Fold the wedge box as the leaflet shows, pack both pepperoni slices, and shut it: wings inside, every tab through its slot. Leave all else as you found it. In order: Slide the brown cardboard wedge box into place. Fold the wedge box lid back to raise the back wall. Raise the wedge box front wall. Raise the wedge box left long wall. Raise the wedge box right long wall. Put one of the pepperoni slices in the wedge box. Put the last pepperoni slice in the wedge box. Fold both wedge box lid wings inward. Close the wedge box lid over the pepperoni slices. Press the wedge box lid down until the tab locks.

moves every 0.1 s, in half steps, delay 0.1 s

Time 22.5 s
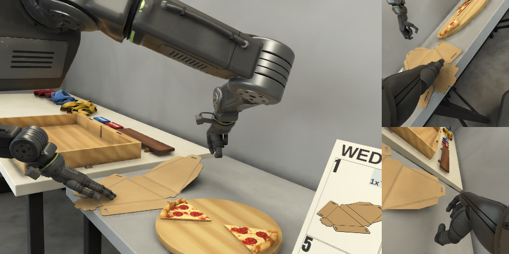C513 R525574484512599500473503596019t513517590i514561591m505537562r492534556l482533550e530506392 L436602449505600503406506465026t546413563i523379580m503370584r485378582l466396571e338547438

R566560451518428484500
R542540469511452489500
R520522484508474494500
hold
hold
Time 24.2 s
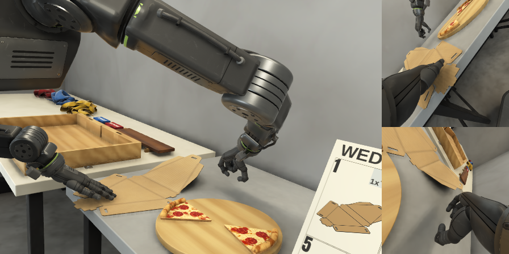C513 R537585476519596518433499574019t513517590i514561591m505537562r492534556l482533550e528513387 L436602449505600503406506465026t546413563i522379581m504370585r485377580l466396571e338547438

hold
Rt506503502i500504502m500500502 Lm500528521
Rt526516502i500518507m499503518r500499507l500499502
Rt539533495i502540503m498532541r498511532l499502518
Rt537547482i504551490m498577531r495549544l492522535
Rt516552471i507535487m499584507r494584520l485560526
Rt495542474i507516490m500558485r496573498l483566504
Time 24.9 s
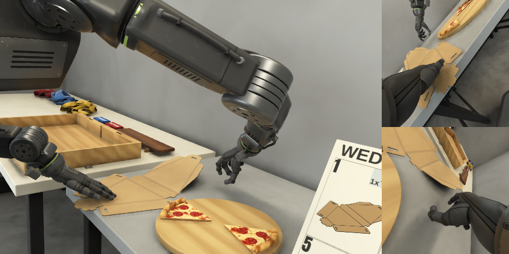C513 R537585476519596518433499574026t553545588i515600596m504567604r490544588l482535569e528513388 L436602449505600503406506465026t546413563i522379581m503370585r485378581l466396571e338547438

Rt488525483i505506494m501521487l490547487
Rt489510495i503505495m501508492r500511491l498519487 Lm501528520
Rt494503499m500506494r500506494l501506494
R498512501m500504496
R498528504t499500501i500501499l500501499
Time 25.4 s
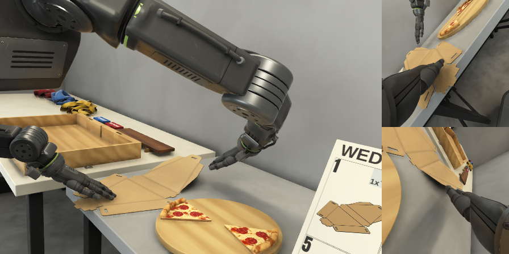C513 R537585476519597518433499574024t548587562i522620582m504627588r486618585l466602572e528513388 L436601449505600503406506465025t546413563i522379581m504371585r485378581l466396571e338547438

R497550510t500500501r500502499 Lm501528521
R496566514
R486570518e472536542
R475560527r500500499 Lm501527521
R460540527t501500500r499501498
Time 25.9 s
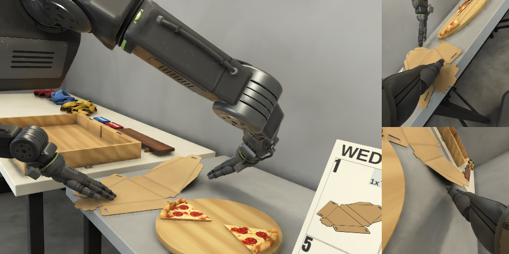C513 R536594478518597518433499574025t547587563i522621581m504629586r486622582l466603571e524519392 L436602449505600503406506465026t546413563i522379581m504371585r485378581l466396571e338547438

R447522524 Li500502502
R442508500r500501499 Lm500527521
R441498473t498501500r500502498 Li500502501
R443496448r500501498 Li500500499
R445494434t499500500r500502498 Lm500528521
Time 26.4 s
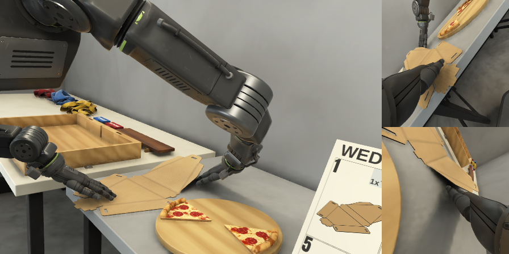C513 R527600480519596518433499574025t547587563i522621581m504629586r485621583l466603571e523520394 L436602449505600502406506465025t546413563i523380582m504370585r485378581l466396571e338547438

R445492427t501500500r500501499e524472433
R443490425t501500500r500499500e523468436
R443486425r500499501
R441480429
R441470435
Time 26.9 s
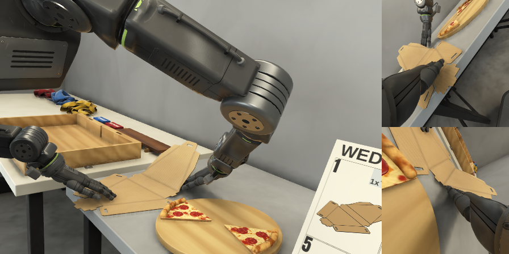C513 R517598467520596518433499575025t547587563i522620582m504629586r485621582l466603571e527515381 L436602449505600503406506465025t546413563i523380581m504370585r485378581l466396571e338547438

R440458440i502501498
R442458446
R446466451i505502497
R450480456i505501499 Lm501529521
R454492458i505500500
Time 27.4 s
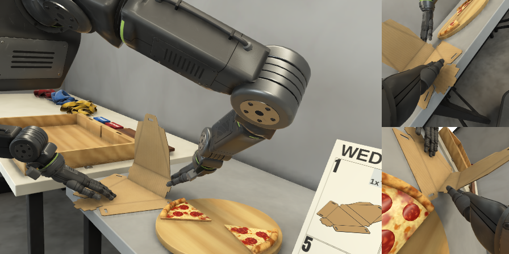C513 R507591455519596518434499575025t547587563i519620581m504629586r485622582l466603571e529510370 L436602449505600503406506465025t546413563i523380581m503370585r485378581l466396571e338547438

R455506459i506500500
R458516459i506500500
R461528464
R465538469
R470542475i504501499
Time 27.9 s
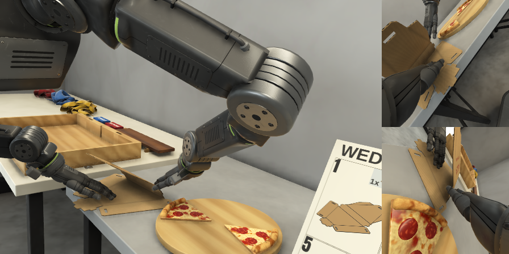C513 R499592447519596518434499575025t547587563i523620582m504629586r485622582l466603571e527512363 L436601449506600503406506465025t546413563i523380581m504371585r485378581l466396571e338547438

R478540482 Lm501528521
R486532488
hold
R495514497
hold
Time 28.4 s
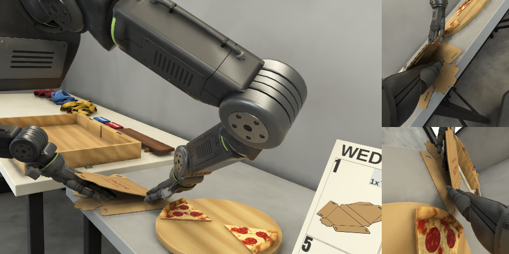C513 R495598444518596519434497575027t547587563i519624578m503629586r485622582l466603571e525515361 L436601449506600503406506465025t546413563i523380581m503371585r485378581l466396571e338547438

Ri507496505
hold
Ri508495506
Ri509494507m501499500
hold
Ri510494507m502500500
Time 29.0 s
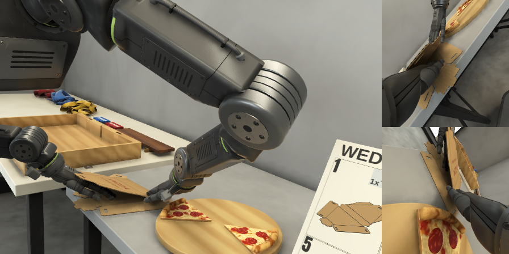C513 R495598444517597520434496575026t547587563i518623578m503629585r485622582l466603571e525515361 L436602449506600503407506465025t546413563i523380581m503371585r485378581l466396571e338547438

Ri511493508m502499501
hold
Rm501500500
Ri512493508m501499501
Rm501500500
Ri513492508m501499501
Ri513491508
Ri514491508m499500500
Ri514491508
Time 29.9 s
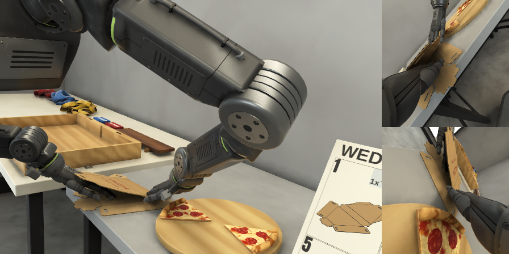C513 R495598444517596520434496575026t547587563i519622579m505628586r485622582l466603571e525515361 L436602449505600503406506465025t546413563i523380581m503371585r485378581l466396571e338547438

Ri514489509
Ri515489509
Ri515489509
Ri515490508
Ri515490508
Ri516490508
hold
Ri516490509
Ri515489509
Ri515488511
Ri515486512
hold
Ri515487510
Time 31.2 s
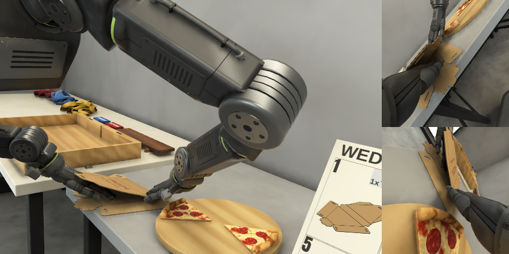C513 R495598444516597520435495576025t547587563i522622580m503628586r485622582l466603571e525515361 L436602449506600503406506465025t546413563i523380581m504371585r485378581l466396571e338547438

Ri516487510 Lm502529521
hold
Ri515486511
R503498500
R512480509i515485511
R530462525
R549452540i512487509 Lm501528521
R573456537i507491506
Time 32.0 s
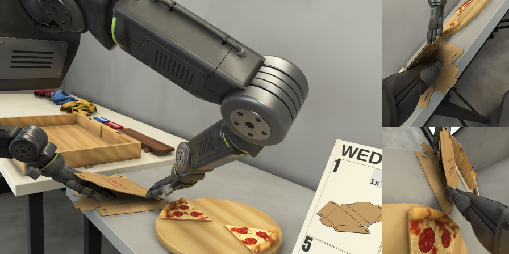C513 R496595445517597519434496575022t547587563i532615586m503628586r485622582l466603571e526514362 L436601449506600503407506465025t546413563i523380581m505371585r485378581l466396571e338547438

R590466521i501495503 Lm500528521
R590478485497500500500i497499502 Lm500528521
R578486454498502501500i490509494 Lm499528521
R538492432493510508500i489512492
R492498422488520514500i492510492
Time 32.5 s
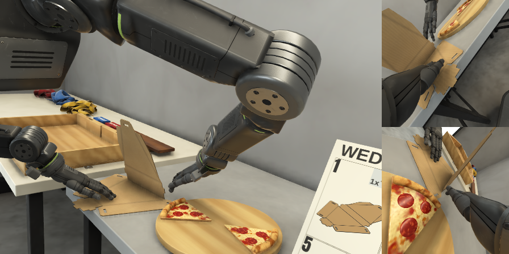C513 R511589447518597518433499574019t547587563i534608591m503628586r485622582l466603571e529505363 L436601449506600503406506465025t546413563i523380581m505371585r485378581l466396571e338547438

R451502419483528521500i494506494
R427504420481534525500i496504497
R415508432481534525500
R413510449483532524500
R412518485486522518500
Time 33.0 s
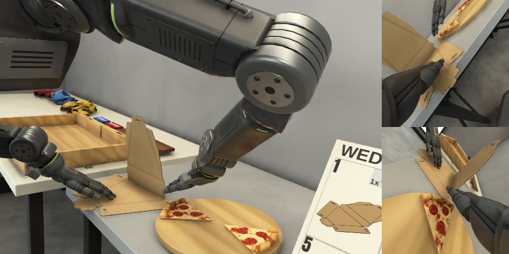C513 R504589431508599507447499585025t547587563i523621581m503628586r485622582l466603571e527501352 L436601449505600503406506465025t546413563i523380581m504371585r485378581l466396571e338547438

R413526525491514512500i500500499
R413532558i499500500
R416536577e485586568
R432536569
R453534547 Lm499528521
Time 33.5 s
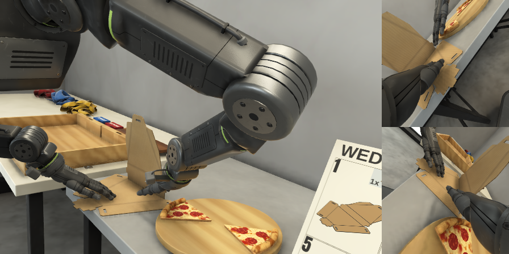C513 R487594434500600500456500590025t547587563i522621581m503628586r485622582l466603571e525512356 L436601449505600503406506465025t546413563i523380581m504371585r485378581l466396571e338547438

R474532525
R489532511
R497530505 L494508499
R500528503m500499501 L493490501
R500524503i501501499m500499502 L494468502
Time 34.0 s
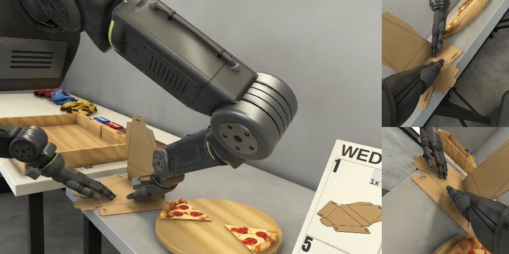C513 R481600440500600501456499590026t547587563i522621581m503631583r485622581l466603571e522520363 L436601449505600503406506465025t546413563i523380581m504371585r485378581l466396571e338547438

Rm500496505 L494446502m500527519
Ri500499500m500495507 L494448502m500525516
R500512500m500493509 L496464501m500517509
Ri500498502m499493509r499497504 L498480501m500502501
Ri500497503r499496504 Lm501481488
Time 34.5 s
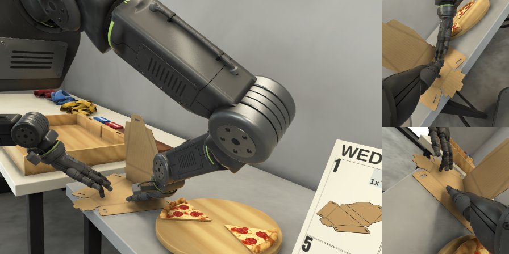C513 R481602441499600504456496590028t547587563i523623579m504634580r486624579l466603571e522521362 L435594448501600501406501465011t546413563i523380581m503399606r485378581l466396571e338547438

Ri500498502r499496504 Lm501477486
Ri500497502r499496504 Lm501482487
Ri500497502m500492509r499496505 Lm500491492
Ri500497502m500492510 Lm500495494
Ri500497502m500491510 L500502503m500495494
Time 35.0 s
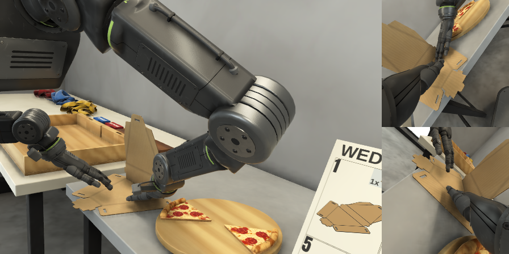C513 R481602441498600505456495590027t547587563i522622580m504633581r485623580l466603571e522521362 L435592448500600500406500465022t546413563i523380581m504376591r485378581l466396571e338548438

Ri500498501m500491511r500495506 L501502504
Ri500498501m500490511
Ri500499499m500489512
Ri501499499m499490511
Ri501500497m499489512r499496504 L500500503
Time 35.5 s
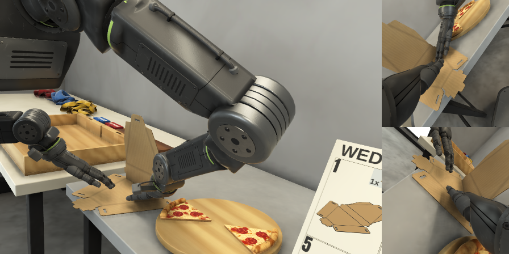C513 R481602441498600505456495590027t547587563i522621581m504632582r485622581l466603571e522521362 L435593449500600500406500465025t546413562i523380581m504372585r485378581l466396571e338548439

Rm499488513
Ri501501496
Ri500502495r499494506 Lt501500500i499500501
Ri500501500m500487514 Lt513510506i498505507m499510510r500503504
Ri499501501m500486514r500494506 Lt519532521i494513513m499543521r501525517l501511509
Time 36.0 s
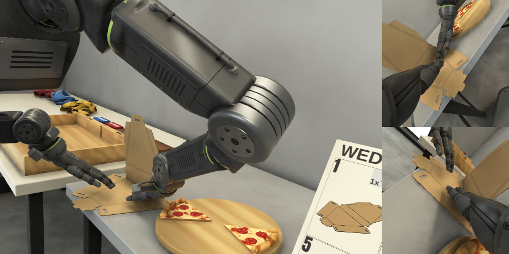C513 R481602441499600505456495590028t547587563i523623576m503632582r485622581l466603571e522521362 L435593449500600500406500465025t547413563i522379581m504372586r485379582l466396571e338548439

Ri499498506m500486515r500494506 Lt508558534i492525519m500579504r504567513l507543516
Ri499497505m500485515 Lt476575537i493525516m502578469r506582480l514566495
Rm500484515r500494507 Lt451569522i496519510r505559457l513557470
Ri500499500r500493507 Lt460543508l514526465
Ri500499501m500483516r500494506 Lt474523498l507504481
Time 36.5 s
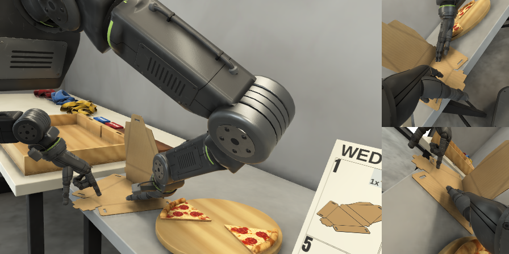C513 R481601441498600505456494589026t547587563i522621580m504631583r485622582l466603571e522521362 L435593449500600500406500465048t530496606i513409603m505462569r491466565l480466564e338548439

Rm500482516 Lm500501495r500500498l501501494
Lt494504499r500500498l501500496
Rm500482516r500494506 Lt497498500i500504501
Ri500499501 L500498500502498496500t499490499i500511497
R503514495m500482516 L500494497504496489500t500487495i500517490l500500499
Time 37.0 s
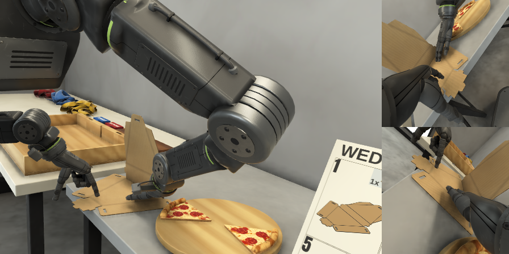C513 R481601441498600506456494589026t547587563i522621581m504630584r485621582l466603571e522521362 L435593449500600500406500465058t513509604i513413604m505464563r491466555l482467551e338548439

Ri500499501 L501490492508494481500t500486488i500515487
Rm500481517 L501486489511492476500t500489488i500511490
L500484487513490472500t500491492i500503496
Ri500499501 L502482486515488470500t500496496i500503499
Ri500499502m500480517 L500484487515488470500t500497499
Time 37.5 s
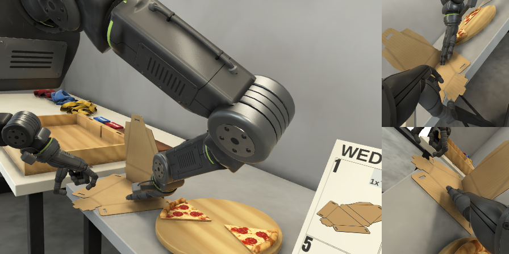C513 R481601441498600505456494589026t547587563i522621581m504630584r485621583l466603571e522521362 L435590447513599506409514461029t513489591i513433591m505464563r491466555l482467550e335545434

Rm500480518 L502486486515488470500i501504499m500500499
Rm500479518 L503492488513490472500t500501500i500501500
Ri500498503 L503500490513490474500t500499500i500499500
Ri500497503r500495505 L502510493511492479500e507472431
Ri500499500 L502520493508494481500i500499500m500500501e513478436
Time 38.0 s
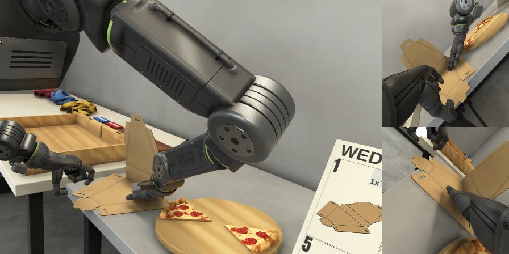C513 R481601441498600506456494589025t547587563i522620582m504630584r485620583l466603571e522521362 L437588445530594517417535457026t513488591i513435591m505464562r491466555l482467550e332539420

Rm500479518r500496505 L503534495506496488500e520488454
Ri501501498 L503550498504498492500e523502471
Ri501501498m500479518r500497503 L508548504
Rr500495505 L511534511
Ri501501498r500496504 L515516516
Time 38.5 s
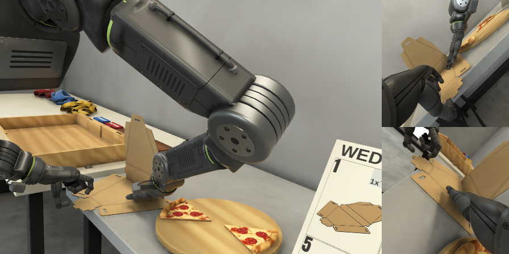C513 R481601441498600506456494590025t547587563i522620583m504629585r485620584l466603571e522521362 L437595445537591521421542456026t513487591i513434591m505464563r491466555l482467550e335537411

Ri500501497m500479517r500497503 L518506519
Ri500501497 L516486518
Ri500501497 L515464516
Ri501501497m500478517r500498502 L518446519
Ri501501496 L524438524
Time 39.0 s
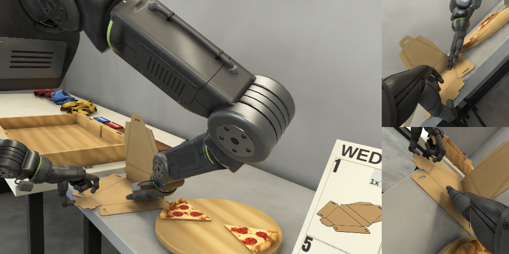C513 R481601441498600506456494590025t547587563i522620583m504629585r485620584l466603571e522521362 L440593448537591521421542456027t513488591i513434591m505464563r491466555l482467550e336540416

Ri501502495m500478518r500499501 L536444533
L543454542t499498499
Ri500500501 L550470547498500501500
Ri500501501 L554484552497500505500
Ri499500502m500477519r500499501 L554502552495502509500t500499500
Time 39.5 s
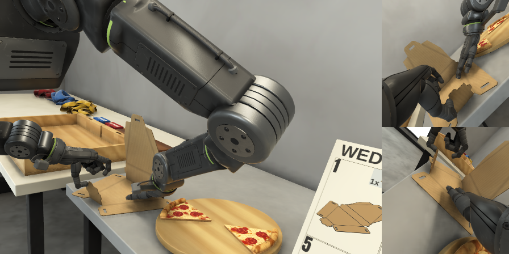C513 R481601441498600505456494590026t547587563i523622579m504630584r485621582l466603571e522521362 L447584454536591521421542456025t513487590i513434591m505464563r491466555l482467550e338545426

Ri499499502m500476519r500499501 L552518550493502513500
L548536544490502516500e558534567
Ri500500499m500476520 L540548537488500517500e557528557
Rm500476520 L531554529490500516500
L520552519491500515500
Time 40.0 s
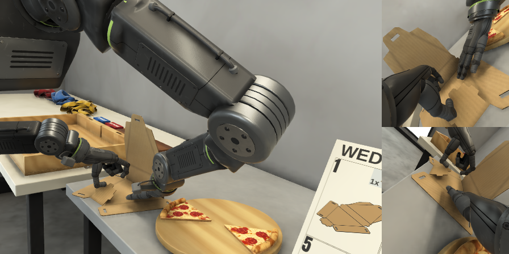C513 R481601441498600505456494590026t547587563i522621581m504630584r485621582l466603571e522521362 L456590463528595515417532454025t513486590i513434591m505464563r491466555l482467550e349552439

Ri500500499m500475520 L511538511t500501500
Ri500499500 L505522506
Ri500500499
Lt501501501
Ri501501498
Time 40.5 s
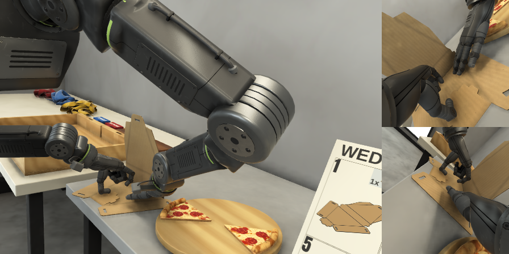C513 R481601441498600506456494590025t547587563i522620582m503630585r485621582l466603571e522521362 L458595464523597512416526453025t513486590i513434591m505464563r491466555l482467550e353554442

Ri501501498m500475520
Ri501501498m500474520r501500500 L497494500502500496500
Ri501501497 L491474495505500491500t500501501
Ri501501497 L475452479510500484500
Ri501501497 L457432462513500477500
Ri500502496 L445428449513500477500
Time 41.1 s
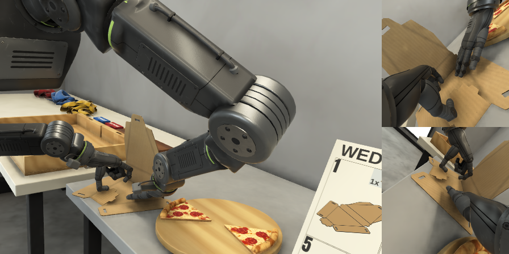C513 R481601441498600506456494590025t547587563i523620582m504629585r486621582l466603571e522521362 L456590463527595515417531454026t514487591i513434591m505464563r491466555l482467550e351554441

Ri500502495m499474520r499500500 L441430447511500481500
Ri500503494 L451442467508514491500
L468456498502534503500
Ri500502497 L482474529501558514500
Ri500501499 L491490553499574521500
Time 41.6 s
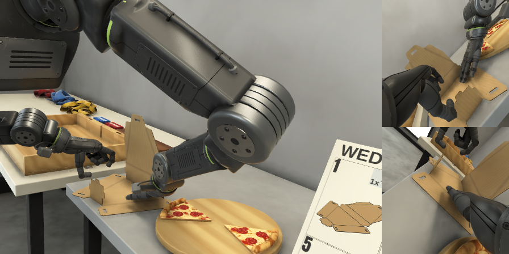C513 R481601441498600506456494590026t547587563i523622580m503630585r485621582l466603571e522521362 L447579456536592517416540464026t514487591i513434591m505464563r491466555l482467550e338547436

L492502565498586527500
L492506570499588531500
Rm500474519 L490510574498588532500
L488510576498586532500
L482526570497570525500
